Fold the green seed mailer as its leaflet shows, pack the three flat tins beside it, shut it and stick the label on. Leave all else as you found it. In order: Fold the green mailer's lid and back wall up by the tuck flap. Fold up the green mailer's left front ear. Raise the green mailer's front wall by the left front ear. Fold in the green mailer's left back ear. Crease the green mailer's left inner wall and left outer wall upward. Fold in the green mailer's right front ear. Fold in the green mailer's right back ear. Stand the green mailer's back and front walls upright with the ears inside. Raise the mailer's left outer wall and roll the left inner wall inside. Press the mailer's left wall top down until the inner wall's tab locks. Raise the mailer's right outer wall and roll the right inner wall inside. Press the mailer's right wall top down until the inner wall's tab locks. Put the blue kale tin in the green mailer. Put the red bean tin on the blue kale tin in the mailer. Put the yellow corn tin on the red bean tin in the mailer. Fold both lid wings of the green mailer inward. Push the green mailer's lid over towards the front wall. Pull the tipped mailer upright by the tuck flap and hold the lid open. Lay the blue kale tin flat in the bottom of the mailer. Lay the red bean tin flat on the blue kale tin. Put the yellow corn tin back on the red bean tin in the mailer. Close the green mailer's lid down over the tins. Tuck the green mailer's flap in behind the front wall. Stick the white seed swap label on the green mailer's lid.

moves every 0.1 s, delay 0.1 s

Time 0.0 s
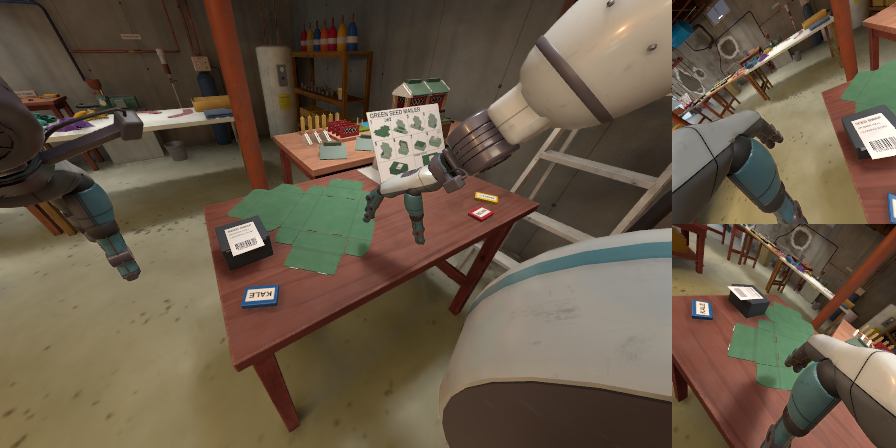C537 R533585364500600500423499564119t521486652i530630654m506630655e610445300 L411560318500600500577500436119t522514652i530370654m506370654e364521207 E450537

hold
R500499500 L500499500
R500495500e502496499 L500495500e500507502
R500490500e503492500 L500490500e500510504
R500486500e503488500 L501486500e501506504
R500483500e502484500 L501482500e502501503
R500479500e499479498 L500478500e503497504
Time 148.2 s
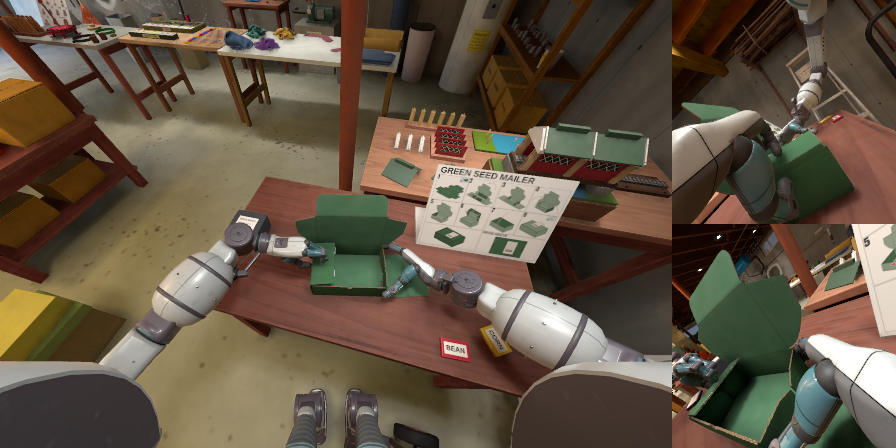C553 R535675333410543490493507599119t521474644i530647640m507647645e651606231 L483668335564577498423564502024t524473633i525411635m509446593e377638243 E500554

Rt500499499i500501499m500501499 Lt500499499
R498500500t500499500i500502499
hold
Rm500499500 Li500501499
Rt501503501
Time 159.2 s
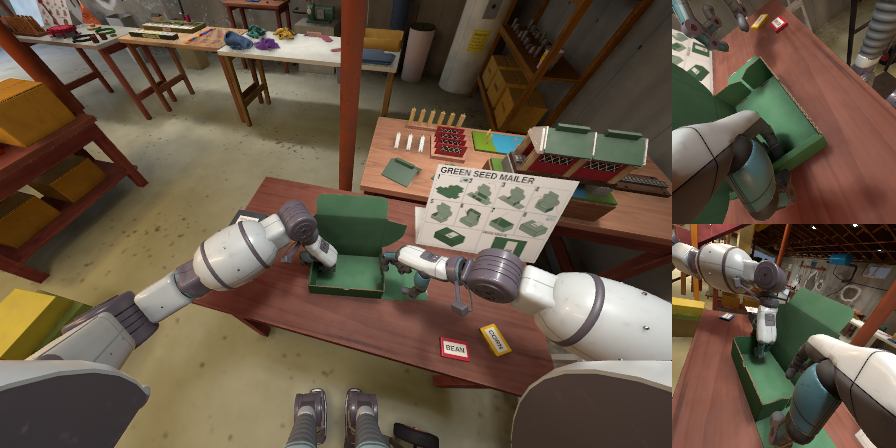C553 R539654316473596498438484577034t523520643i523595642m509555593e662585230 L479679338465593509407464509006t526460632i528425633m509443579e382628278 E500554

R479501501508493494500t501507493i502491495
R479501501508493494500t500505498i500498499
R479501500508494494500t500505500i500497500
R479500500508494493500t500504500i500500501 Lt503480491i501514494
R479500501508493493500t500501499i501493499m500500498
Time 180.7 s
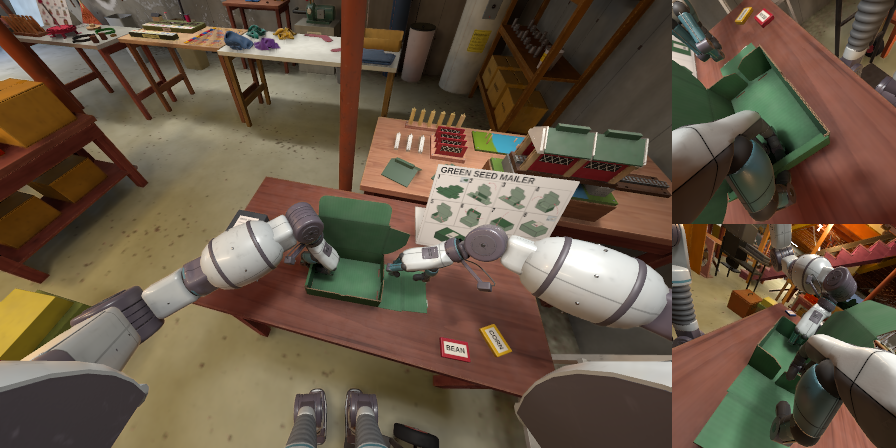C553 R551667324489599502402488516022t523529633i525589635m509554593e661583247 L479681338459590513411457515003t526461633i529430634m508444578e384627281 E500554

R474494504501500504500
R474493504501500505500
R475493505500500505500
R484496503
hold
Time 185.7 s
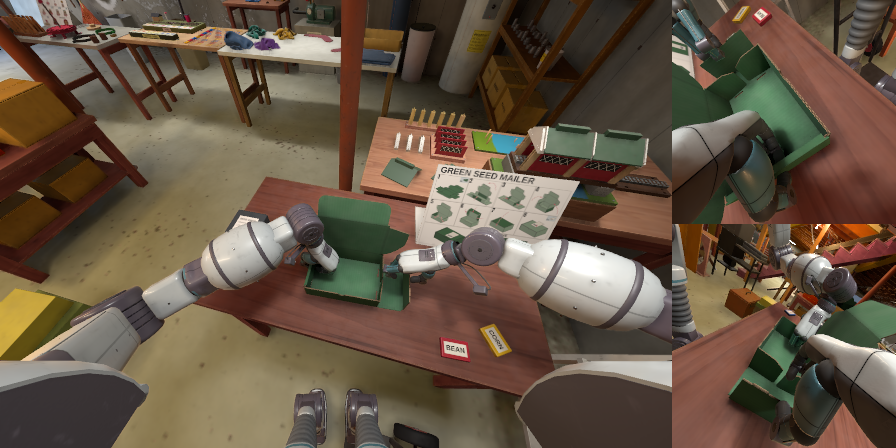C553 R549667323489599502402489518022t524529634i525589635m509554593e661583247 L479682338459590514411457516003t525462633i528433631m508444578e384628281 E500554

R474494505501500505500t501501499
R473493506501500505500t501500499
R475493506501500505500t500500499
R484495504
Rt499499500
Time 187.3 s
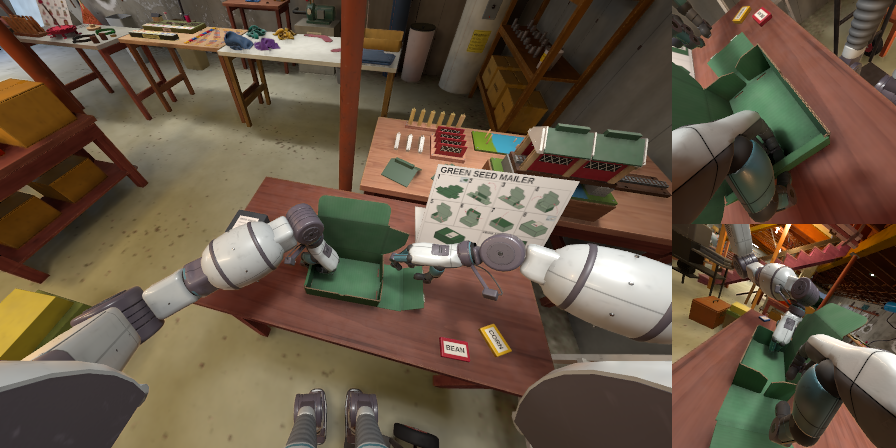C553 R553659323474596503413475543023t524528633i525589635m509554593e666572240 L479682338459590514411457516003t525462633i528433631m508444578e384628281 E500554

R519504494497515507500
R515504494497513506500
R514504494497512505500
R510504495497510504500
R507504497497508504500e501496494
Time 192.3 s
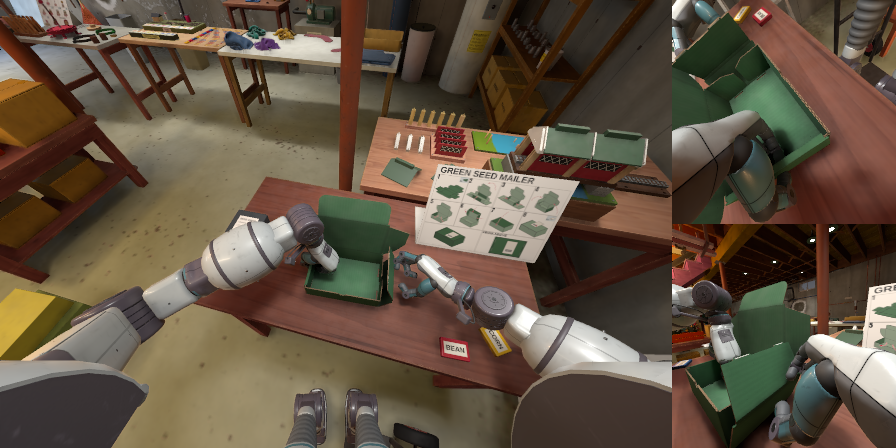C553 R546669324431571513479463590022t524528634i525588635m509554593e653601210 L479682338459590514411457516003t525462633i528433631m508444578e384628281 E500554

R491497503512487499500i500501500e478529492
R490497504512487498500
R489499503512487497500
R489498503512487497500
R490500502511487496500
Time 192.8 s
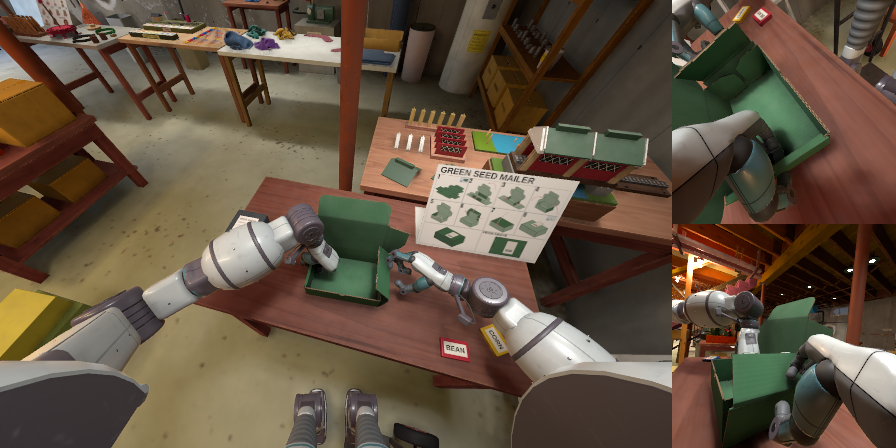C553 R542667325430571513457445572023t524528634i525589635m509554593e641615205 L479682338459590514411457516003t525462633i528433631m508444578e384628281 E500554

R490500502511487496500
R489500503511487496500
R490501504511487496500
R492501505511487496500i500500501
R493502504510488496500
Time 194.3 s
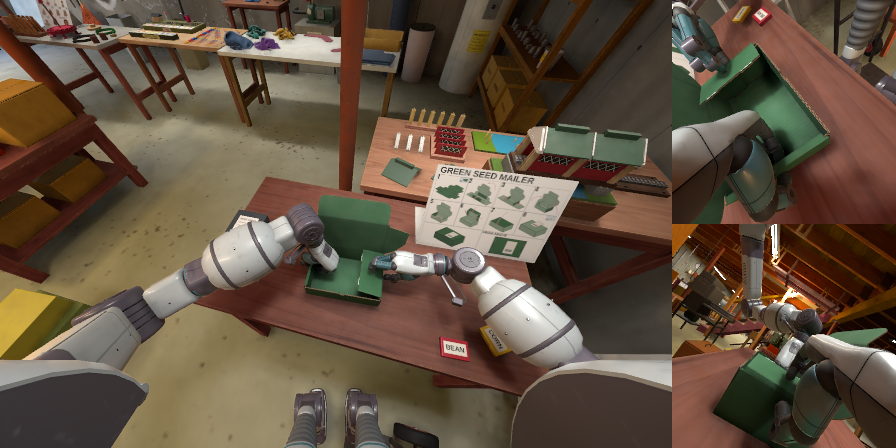C553 R532668327437577511424436513023t524528634i525589635m509554593e635625223 L479683338459590514411457516003t525462633i528433631m508444578e384628281 E500554

R493502502501495484500i500503500
R493504502501496483500t499499500i499502500
R493504501500498482500t499499499
R494504501499499482500
R495505502498500483500t499501499
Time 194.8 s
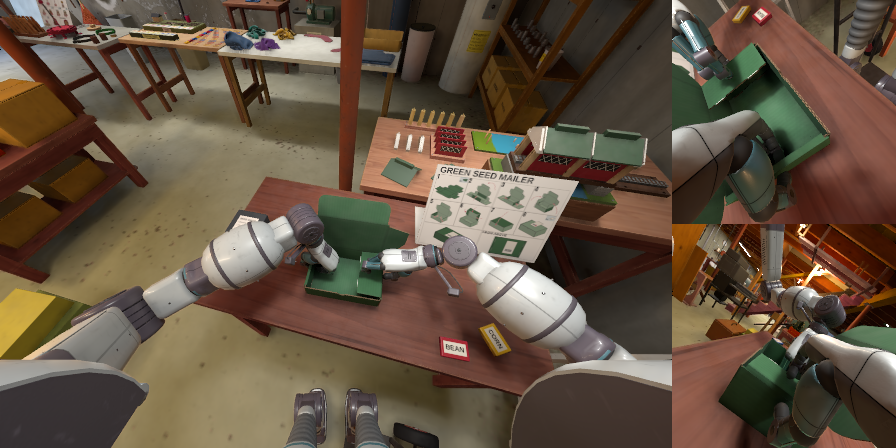C553 R530670327464593508407463507028t525524633i524592635m509554593e642616238 L479683338459590514411457516003t525462633i528433631m508444578e384628281 E500554

R496505502498501483500t499502500i500499500
R497505501498501482500t499504499i500496499m500500497
R497506501498501482500m500499496
R497506502498501482500t500504500
R498507501498501482500i500498500m500500496
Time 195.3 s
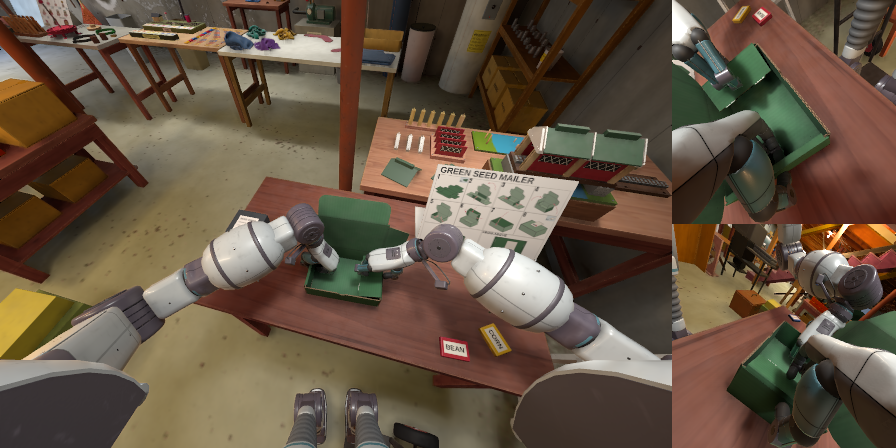C553 R530672327492599506401491509025t524526633i525590634m509554591e641616248 L479683338459590514411457516003t525462633i528433631m508444578e384628281 E500554

R498508502498501482500m500500496
R498508501498501482500t500502500i500501501m500500496
R499508501499501482500m500500497
R499508501499501483500t500501500i500502501m500501499
R498506501499500489500m500501501
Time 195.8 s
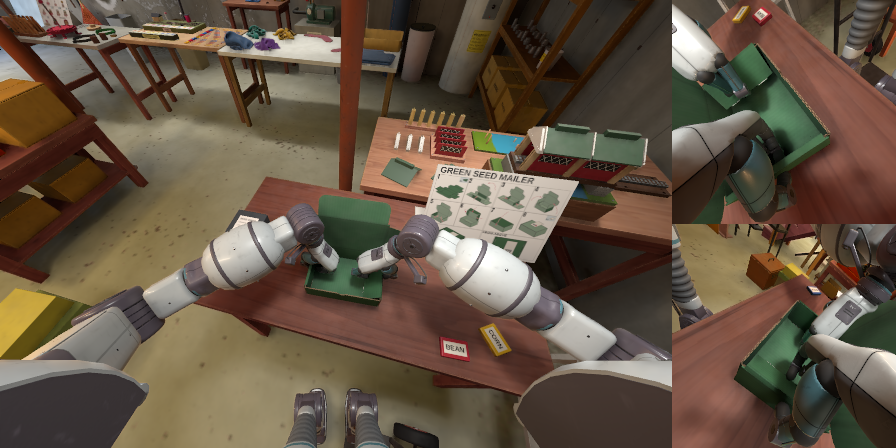C553 R531676327524597503403523511024t525527633i525589634m509554585e633621259 L479683338459590514411457516003t525462633i528433631m508444578e384628281 E500554

Rt500500499m500500503
Ri499501500m500500503
Rt499500499m500500503
Rt499502499i500499500
R500502501499500499500t500509498i501492498
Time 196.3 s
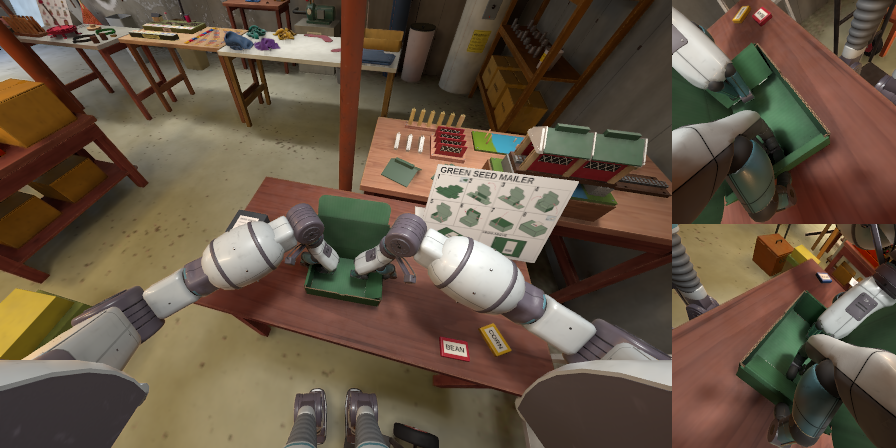C553 R531677327533594502406532511026t525526633i525590635m509554588e629623263 L479683338459590514411457516003t525462633i528433631m508444578e384628281 E500554

R501504501499500498500t500511498i501491498m500500498
R501504501499500498500t500512498i501491498m500500497
R500504501499500498500t500512497i501494499m500500497
R500504501500500497500t500513497i500495499m500500498
R499505501t500513497i500495499m500500498
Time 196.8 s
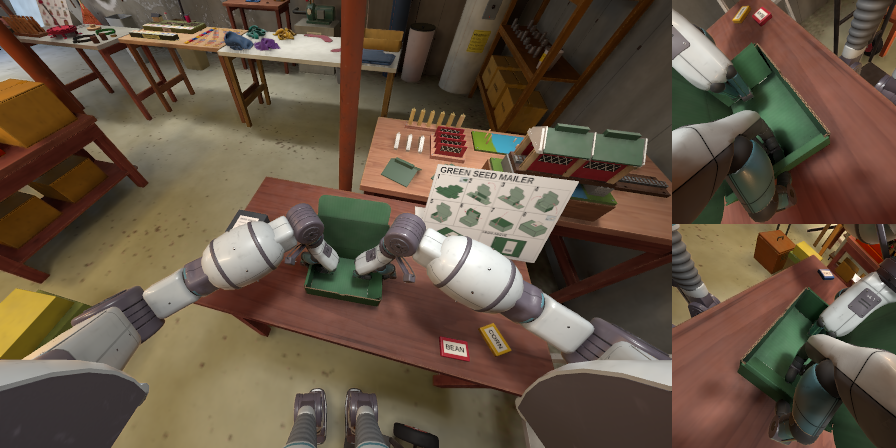C553 R532678328535594501407535511017t525531632i526581633m509555586e629623264 L479683338459590514411457516003t525462633i528433631m508444578e384628281 E500554

R499504501t501513497i501494499
R499504501499500499500t501514496i501494499
R499504501m500500499
R500504501t501513495i501494498
R500504500500500500500t501514495i501494498m500500499
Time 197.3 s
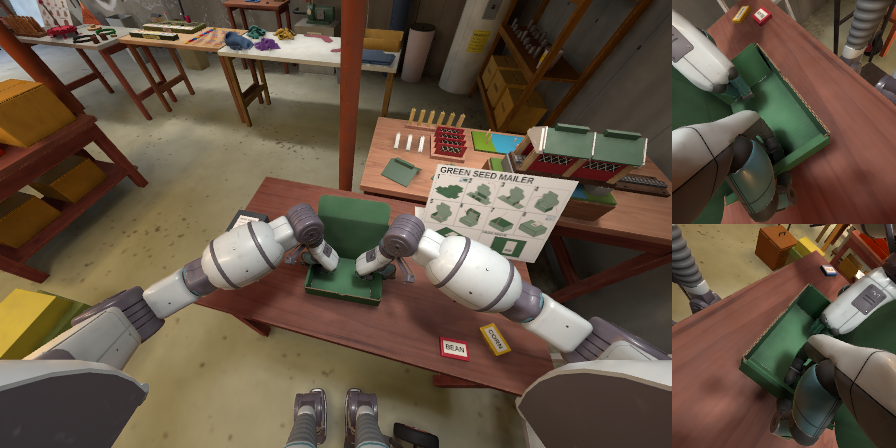C553 R533679328537593501408537511011t526534632i527578633m509555584e629623264 L479683338459590514411457516003t525462633i528433631m508444578e384628281 E500554

R500504500i501493498m500500499
R501504500499500500500
R501504500499500500500t501517495i502489497m500500499
Rt501517494i502488496
Ri502488496m500501499
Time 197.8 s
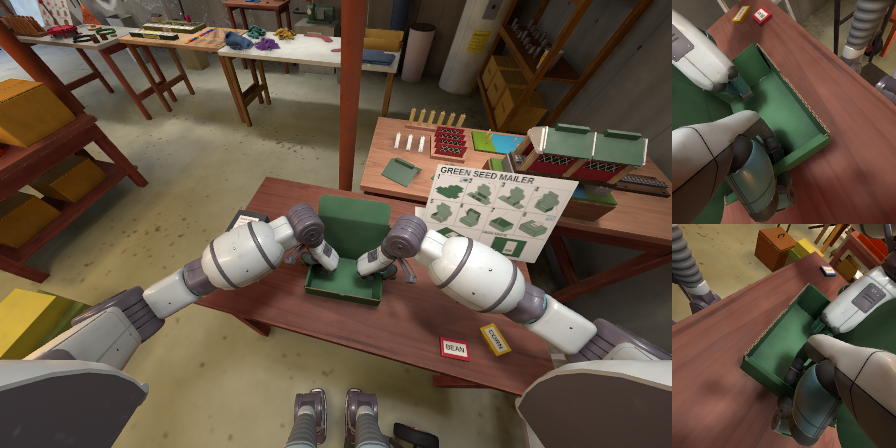C553 R534679327536593501407536511008t525537631i526578633m509555583e630622263 L479683338459590514411457516003t525462633i528433631m508444578e384628281 E500554

Rt501517494i502487495m500501499
R499503501t502517493m500500499
Rt502517493i502486494m500500499
hold
Rt502518492i503486493m500500499
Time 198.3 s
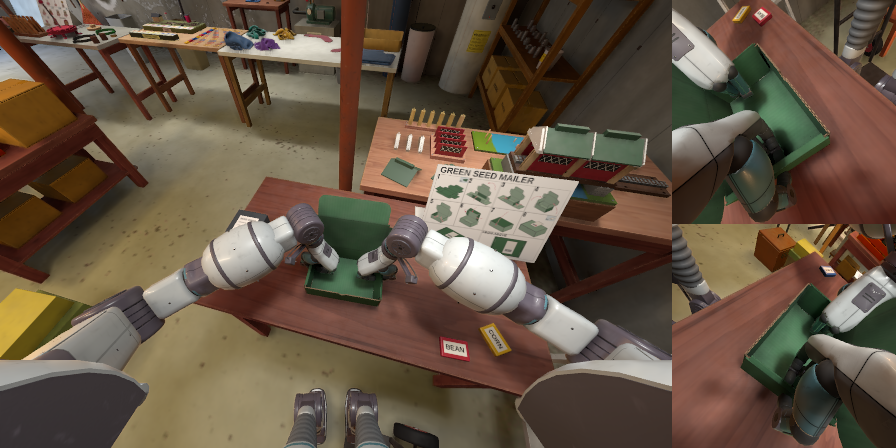C553 R534679327536593501407535511006t525539631i526577634m509555581e630622262 L479683338459590514411457516003t525462633i528433631m508444578e384628281 E500554

hold
Lt501480492i502511495
R499503500t502519492i503485492m500500499 Lt500492497i500505498
Lt500501500i499500500
R500503500 Li500499500
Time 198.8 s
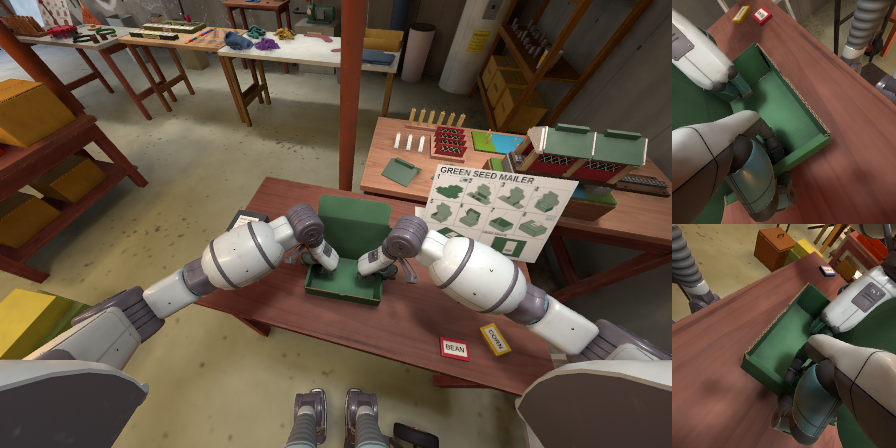C553 R534679327536593502407535511006t526539631i527576634m509556580e630622262 L479683338459590514411457516004t525463634i529433631m508444578e384628281 E500554

R500503499 Li500498501
R501503499 L500498499t500501499
L500493498t500502499i499496501
L500487497t500506500i499489501m500501504
R501504499 L500482496t499508500i498486502m500501507
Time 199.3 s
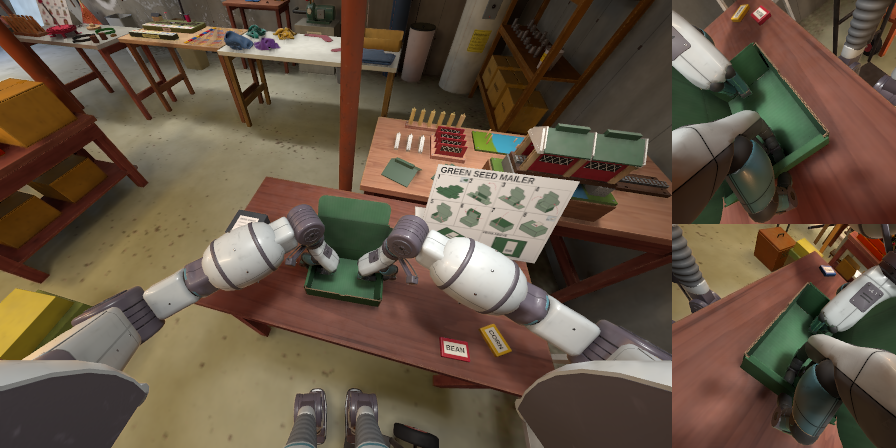C553 R535679327536593502407535511005t526540631i528576634m509556580e631622262 L479682337458590514412456516007t526465633i528431632m508444578e384628281 E500554

L499480495500500499500t499504500i498489503m500500507
L498480495499500497500t499499499m500500508
L498479495496501492500t499496500i499498501m500500507
L497478495494501487500t500496500m500501506
L498479495492501483500
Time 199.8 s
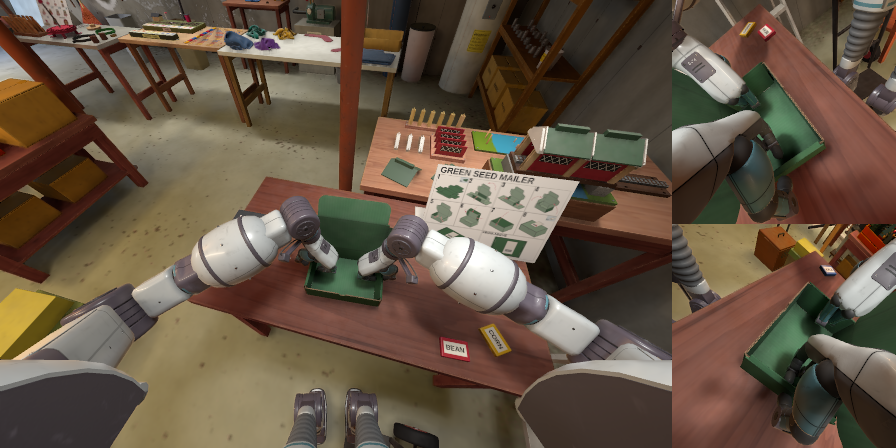C553 R535679327536593502407536511005t526540631i528576634m509556580e631622262 L478671335463592512409461517018t524470633i526417635m508445589e380625281 E500554

L501481494493501482500t500499500
L512483490500501485500
L524487484508501488500e497510480
L534491480513501490500
L538494478515500491500
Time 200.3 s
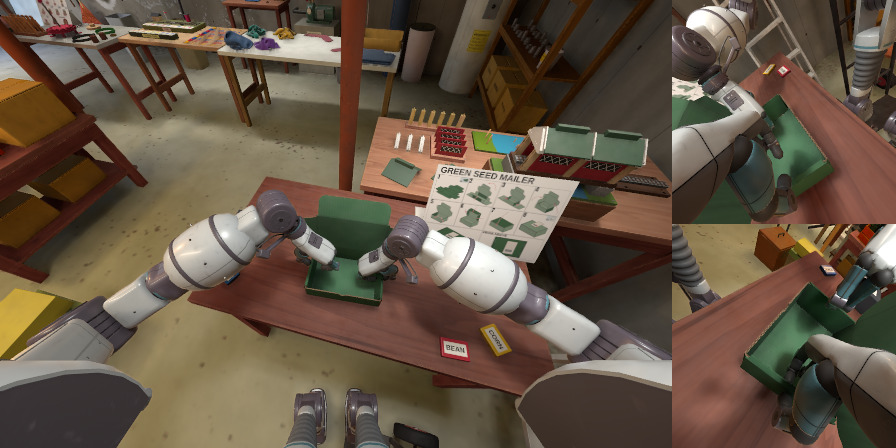C553 R535679327536593502407536511005t526540631i528576634m509556580e631622262 L484661330490599511403488520016t524467633i526417635m508446592e374625273 E500554

L540494478516500491500
L540495478516500491500
L540497479515500492500
Rt503518492m500500499 L539500481513500493500
L537503486508500495500e526522483
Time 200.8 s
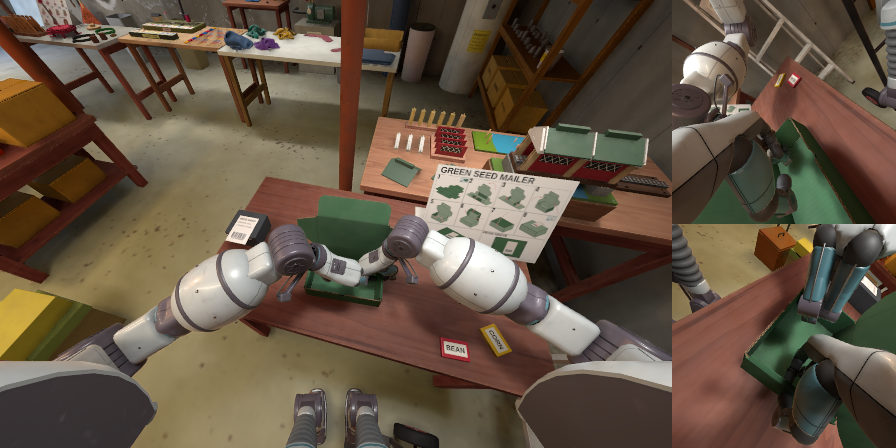C553 R535679327536593501407536511005t526540631i528576634m509556580e631622262 L505658319504592538402497518016t524467633i526417635m508446592e380634261 E500554

L535505490
L534507492
L532508494501501500500
R501503498 L521506496
L508502498
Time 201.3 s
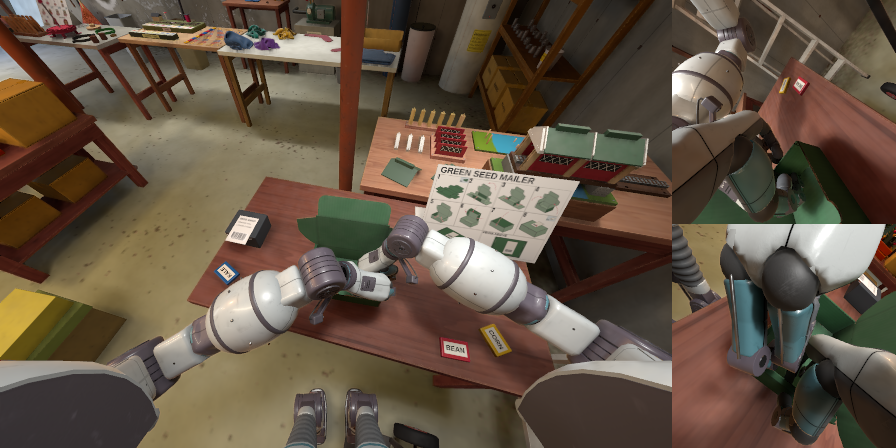C553 R535679327536593501407536511005t526540631i528576634m509557579e631622262 L524660314508589545402500518016t524467633i526417635m508446592e395644258 E500554

hold
R500503499
hold
R500502499 L501503500
R501501499499500498500 L502506500
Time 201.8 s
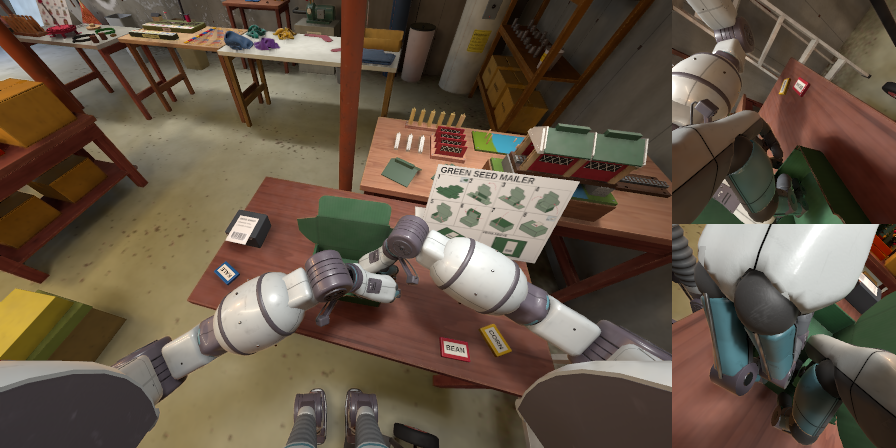C553 R535679327536593501407536511005t526540631i528576634m509557579e631622262 L526661314508589545402500519016t524467633i526417635m508446592e397645258 E500554

R501500499499500497500 L503507500
R500499500500500497500 L503507500
R500499500t503520491i502483492
hold
hold
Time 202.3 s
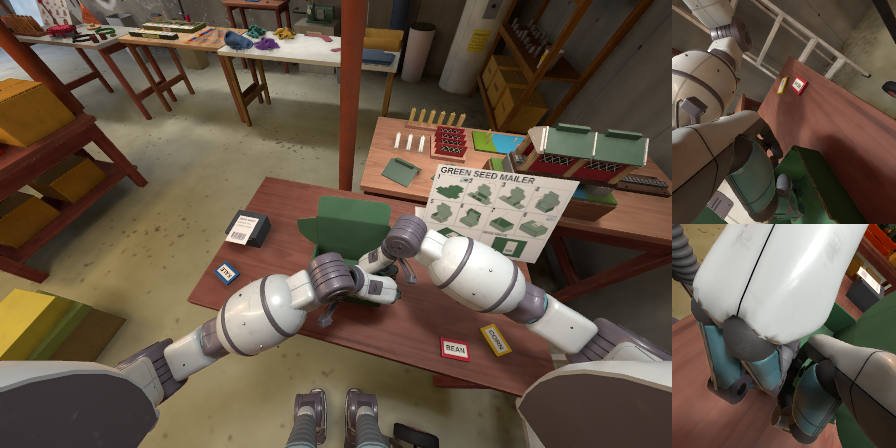C553 R535678327538592501408538511004t527541632i528575633m509557579e630622263 L527664314508589545402500519016t524467633i526417635m508446592e398646257 E500554

Rt503520490i503486494
hold
hold
Ri502485492
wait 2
L501506500
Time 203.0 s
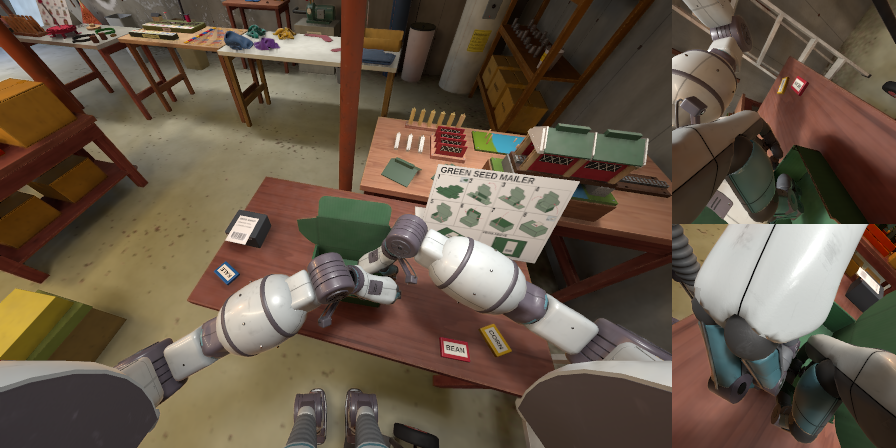C553 R535678327538592501408538511003t528542633i528574633m509557579e630622263 L527664314508589545402500519016t524467633i526417635m508446592e398646257 E500554

R500501500 L501511500
R500502500500500498500 L500511500
R500503500500500497500 L499510500i500499501
R499504500499500497500 L498512500
R499505500 L498513499i499498503
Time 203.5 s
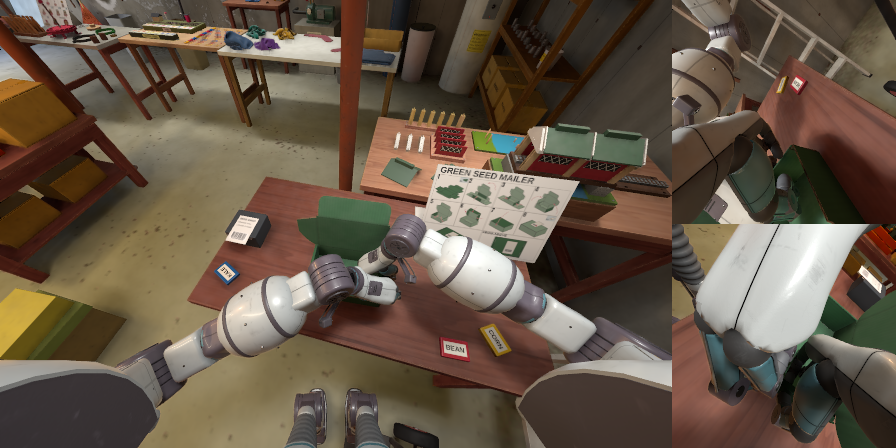C553 R536679327540592501409539511002t527542632i528573633m509557578e630622264 L528666314509589545402501519015t524467633i526418633m508446592e397646257 E500554

R499506500500500498500i502488494 L497515499i499497504
R499507500500500497500 L497517499i499497505
R499508500i502489495 L496519499i499496506
R500507500499500497500t502520490 L497520499
L497519499i498495507
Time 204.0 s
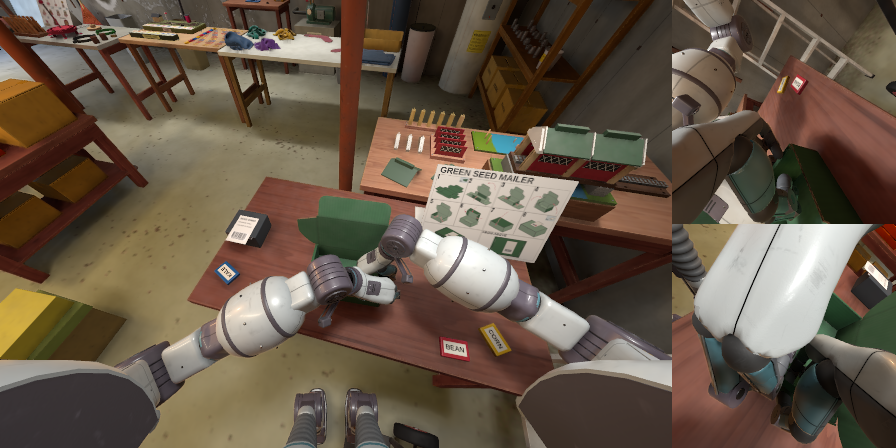C553 R536680327542591501410542511002t528541632i528571632m509557578e629623265 L527667315511589545402503518015t524467633i526418632m508446592e397646256 E500554

Rt499520490i502487493 Li498494508
hold
Li498493508
Li498492509
hold
L497517500i498491509
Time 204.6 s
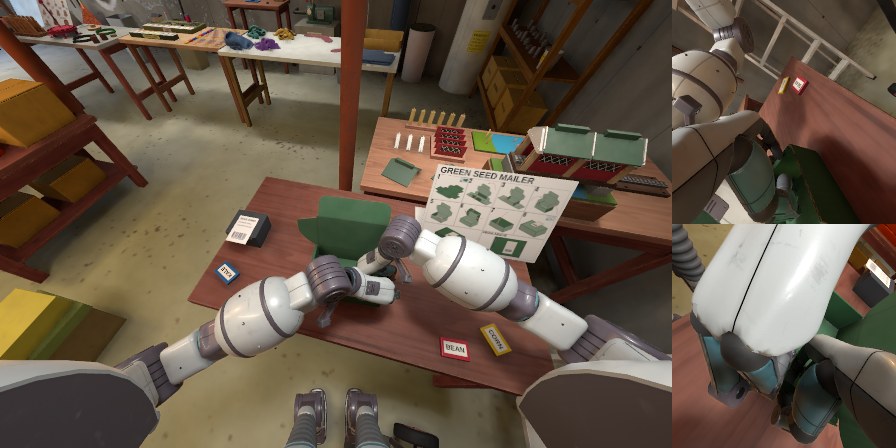C553 R536680327543590500410543511002t527541632i528571632m509557578e628623265 L527667315512589544402504518015t524467633i526419633m508446592e396645256 E500554

L497507499i498490509
L495495500
R500504500 L485487502i498490506e493495503
L473480506
L463479507i501503496
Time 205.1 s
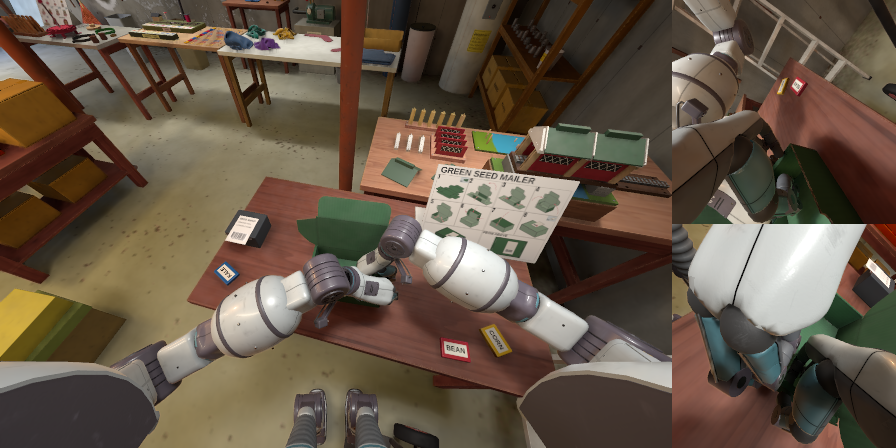C553 R535680326543590500410543511002t527541632i528571631m509557578e628623264 L522662314509589544402501519020t524467633i524409642m508446592e391643256 E500554

L461482506i502507494
R500504500500500499500 L474490504i502507494
L491497502
hold
hold
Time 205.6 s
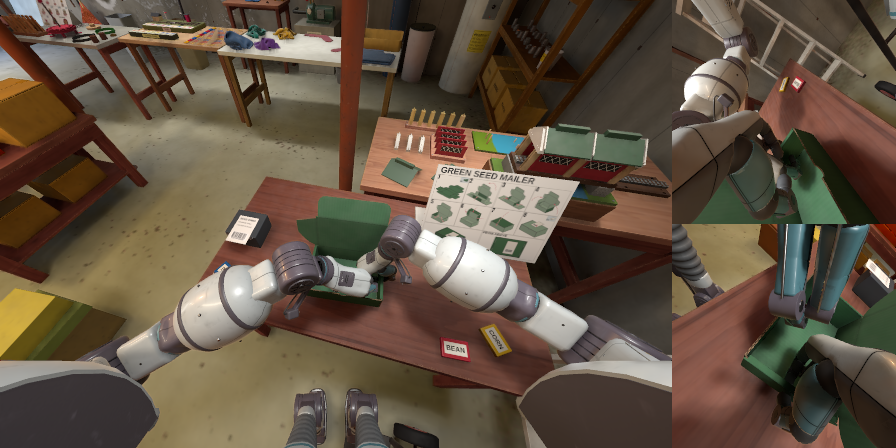C553 R536680327543590500410543511002t527541632i528571632m509557579e628623265 L510656316509589545402500519016t524468633i526416635m508446592e381637257 E500554

hold
hold
L500502500
hold
L500502500
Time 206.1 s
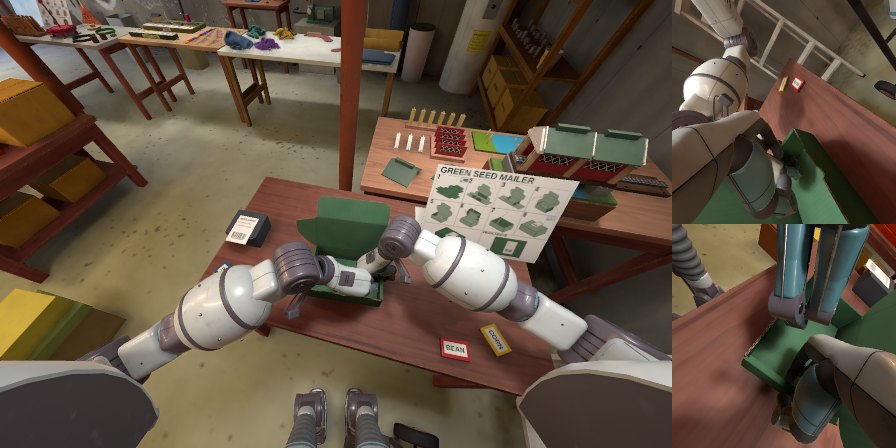C553 R536680327543590501410543511002t527541632i528571632m509557579e628623265 L510656316509589545402500519016t524468633i526416635m508446592e381637257 E500554

hold
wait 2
L483498504494495500500
R501503499 L466494508489489500500
R501502499 L457492510486487499500
R501501500 L457493509486487499500
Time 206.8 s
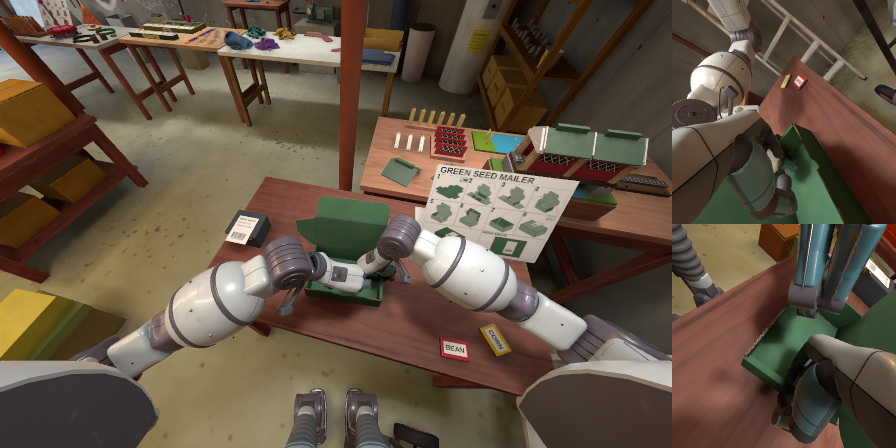C553 R535680327543590500410543511002t527542632i528571632m509557579e628623265 L503655317505592539401501511016t524467633i526416635m508446592e377634256 E500554

R501501506 L458494510487487500500e475482492
R501501513500499499500 L459494510487488500500e476482492
R501501518 L458494510486488500500
R501501521500499499500 L457494511486487500500
R501501520 L457496510488487500500
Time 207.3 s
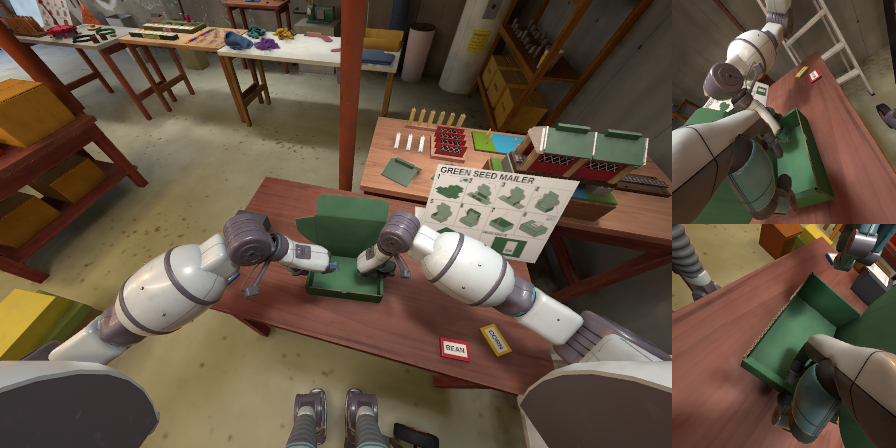C553 R536680331543590501410543510002t527542633i527571632m509557579e626623267 L480651321501599515401503488016t524467633i526416635m508446592e363623252 E500554

R502501520500499499500 L456498509490488500500
R502501519 L454500508494488500500
R501501519 L452501507499487501500e472470473
R501501519500499500500 L451503507501487502500e472468470
R501501519 L450504507502488502500e473465470
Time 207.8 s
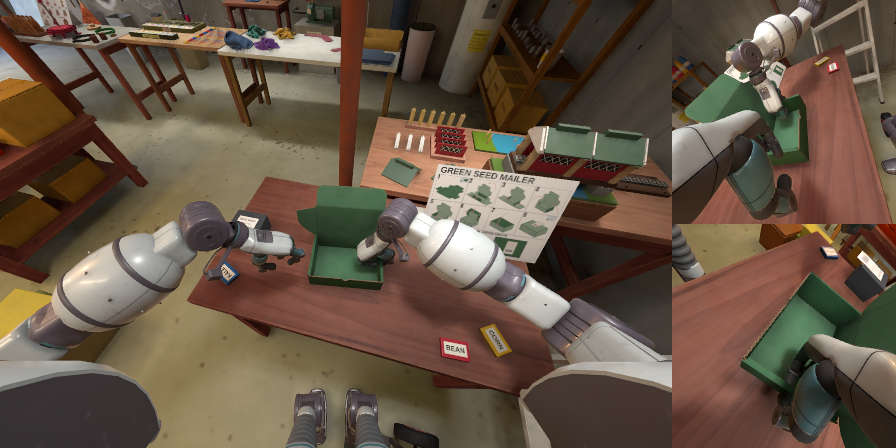C553 R536680342544590502410543508002t527541633i527571632m509557579e623623273 L456650325500600501406500465016t524467633i526416635m508446592e348609243 E500554

R502501520500499499500 L450504507502488502500e475463471
R501502519 L451504507502488502500
R500502512 L451504507503487502500
R500501504t501520489i502488494 L450505507503487501500
L451505507502488501500e484460481
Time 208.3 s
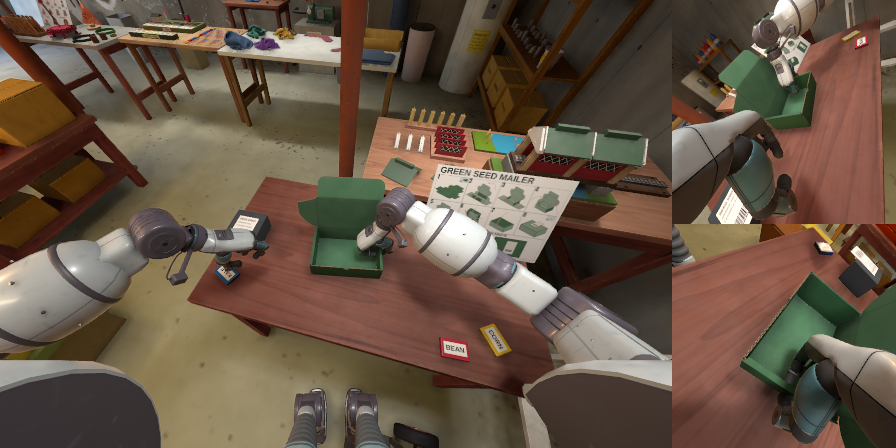C553 R537680351543590502410543506002t527541633i527571632m509557579e620622279 L429652330496600504417499444016t524467633i526416635m508446592e335589229 E500554

L451504508502488502500e487463484
L452504508502488502500e494480480
L455504507502489502500e502502473
L470503503501492501500
L488501501
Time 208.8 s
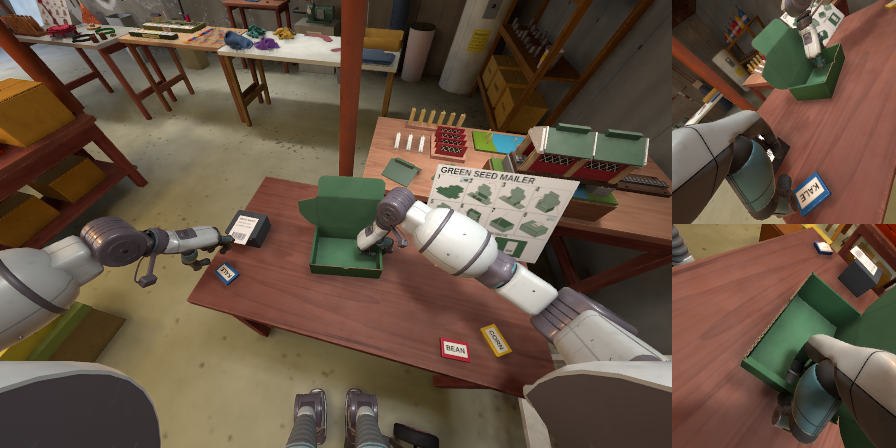C553 R537680351543590502410543506002t527542633i527571632m509557579e620622278 L404654333493600507431500428016t524467633i526416635m508446592e330575218 E500554

hold
hold
hold
hold
hold
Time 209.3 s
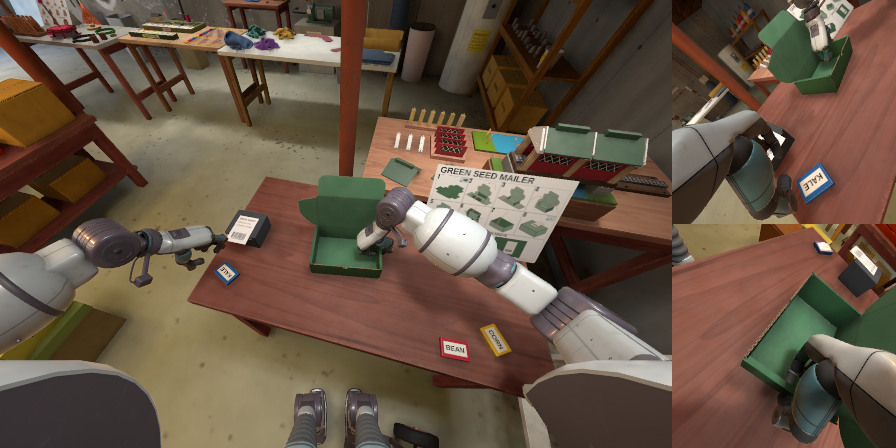C553 R537680352543590502410543506002t527542633i527571632m509557579e620622279 L400654334493599507433500426016t524467633i526416635m508446592e331576216 E500554

L501499500
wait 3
Rt501512494i501493497
Rt500501500i500499500
Rt500499500i500501500
hold
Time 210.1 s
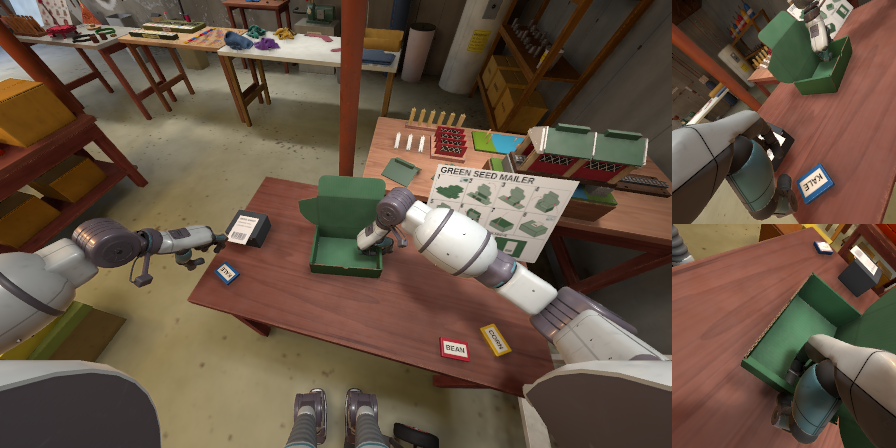C553 R537680351544590502410543506003t527540633i527571632m509557579e620622279 L401654334493599507433500426016t524467633i526416635m508446592e331576216 E500554

Rt500500499i500502500
R500501500t500499499m500501500
Rt500496500i499505500m500501501
Rt499491502i499509502m500498505
Rt498490501i498511502m500500507
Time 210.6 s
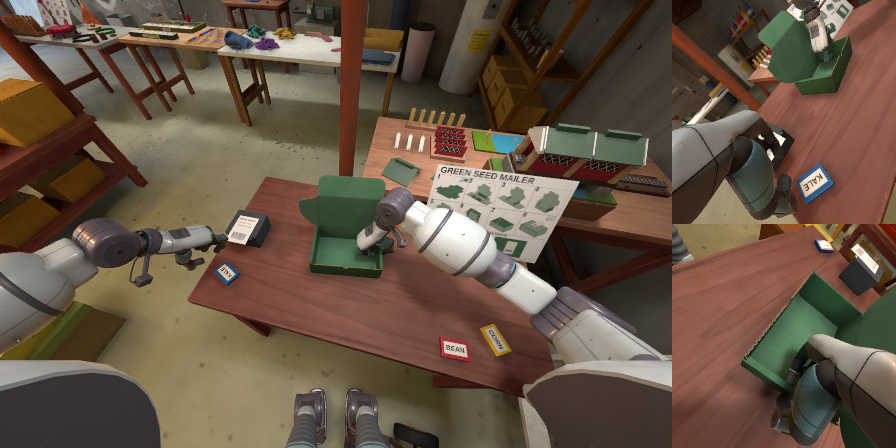C553 R537680351544590502410544507009t527537633i527575632m509557579e620623279 L401654334493599507433500426016t524467633i526416635m508446592e331576216 E500554

Rt498494500i499509502m500498510
Ri499505501m500499509
hold
Rm500500503
hold
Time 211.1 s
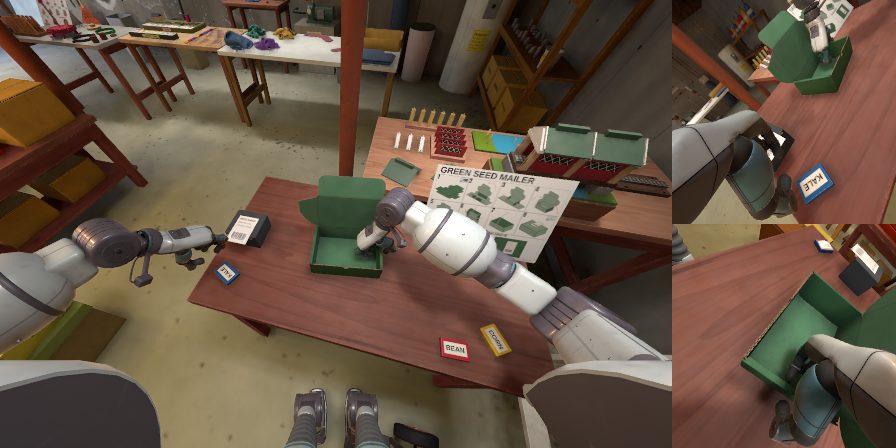C553 R537680351544590502410544507020t525529633i525586635m509555592e620623279 L401654334493599507433500426016t524467633i526416635m508446592e331576216 E500554

R500498499m500500501
R499495498
R499490498
R498486497
R499481496500500503500
R500478495499501508500
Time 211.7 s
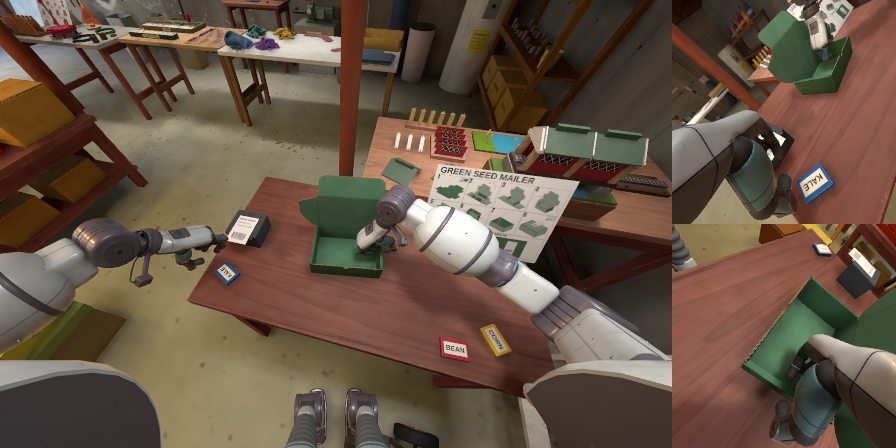C553 R537676350544590502410544507020t525529633i525586635m509555593e621622279 L401654334493599507433500426016t524467633i526416635m508446592e331576216 E500554

R502476494499502513500
R502475494499502517500
R504475492498502519500
R507475489498502518500
R512475481499502515500
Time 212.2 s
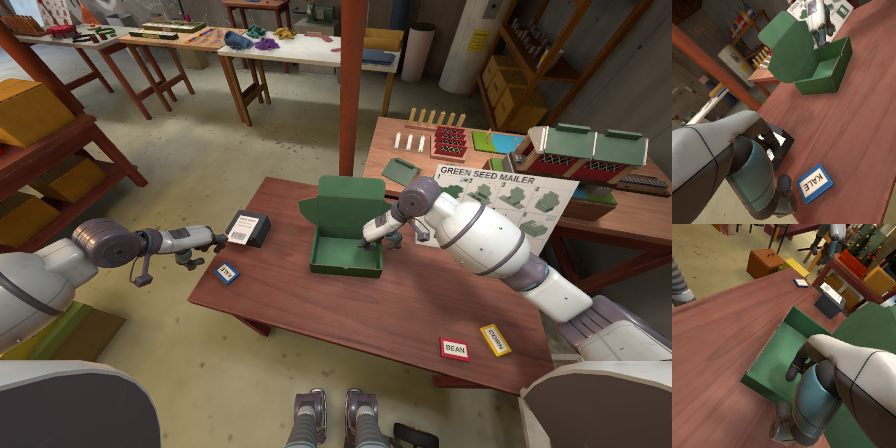C553 R536664347521598500403521509020t525529633i525586635m509555593e630618272 L401654334493599507433500426016t524467633i526416635m508446592e331576216 E500554

R518475469500502511500
R523475460500502508500
R526476457500502507500
R522481465500502505500
R512490481
